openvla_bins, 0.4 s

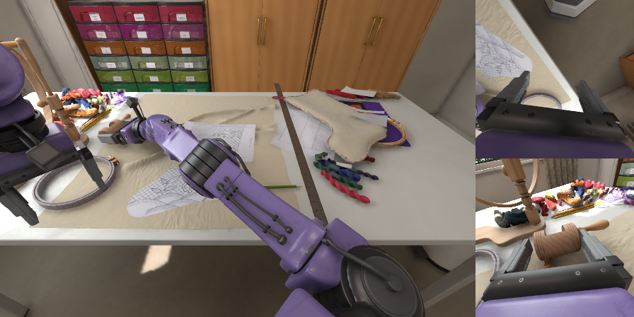R -428 -97 746, -91 -3 42, 35 -60 72, 94. L -296 67 373, 0 77 64, -71 45 -55, 94. Camera 1189, 0 -77 -64

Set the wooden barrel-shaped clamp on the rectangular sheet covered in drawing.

128 128 127 128 128 128 189 128 128 128 128 128 128 255
